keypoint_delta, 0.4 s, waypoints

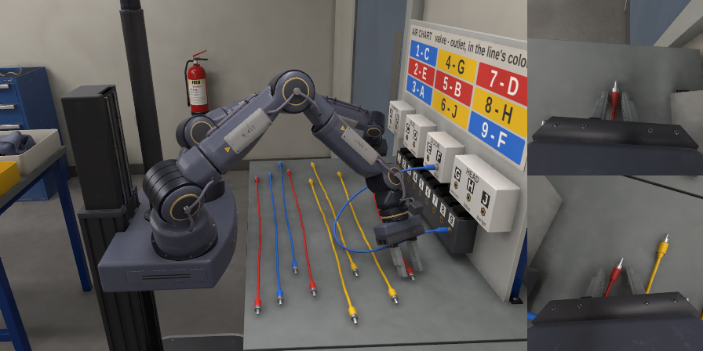R 328 623 839, 23 86 -45, -89 0 -45, 38. L 372 623 1494, 5 86 50, 100 -4 -4, 24. Base. Camera 639, -1 40 92, 100 3 0

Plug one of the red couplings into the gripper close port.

R500500500495501498503501502 L500500500476501500524500499 B500500500
